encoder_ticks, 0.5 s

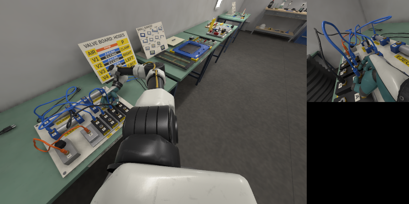R joints -10 77 69 149 -89 -36, 285 -450 63, -39 79 -47, 90 44 0, 12, tips 19 28 106, 18 67 108, 6 43 69, -10 41 59, -22 40 53. Torso joints 340. Base. Head -85 49. Camera 16 -84 577, 3 -65 -76, -100 -9 4
1930,2922,2837,3743,1030,1644,12,19,28,106,18,67,108,6,43,69,-10,41,59,-22,40,53,340,0,0,2048,1082,2604

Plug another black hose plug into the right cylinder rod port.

2162,2841,2685,3578,865,1718,12,18,29,107,17,66,108,6,43,74,-10,40,66,-22,39,60,340,0,0,2048,1082,2604
